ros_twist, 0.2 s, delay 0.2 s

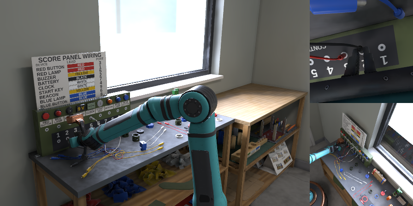R 788 280 909, 93 14 -35, -15 99 0, 11. Camera -524 739 1508, 76 -58 -28, -61 -80 1

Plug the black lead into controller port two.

twist: {linear: {x: 0.042, y: -0.001, z: 0.001}, angular: {x: 0.00, y: 0.00, z: 0.00}}
gripper: {position: 0.000}
